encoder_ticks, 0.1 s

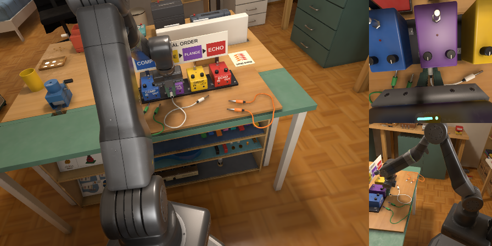R joints -19 43 84 1 44 -6, 601 116 58, 15 6 -99, 41 -91 0, 12. Torso joints 326. Camera -106 -209 631, 66 27 -70, 26 -96 -13
1835,2534,3005,2057,2549,1981,12,326

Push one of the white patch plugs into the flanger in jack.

1837,2532,3008,2062,2542,1977,32,326
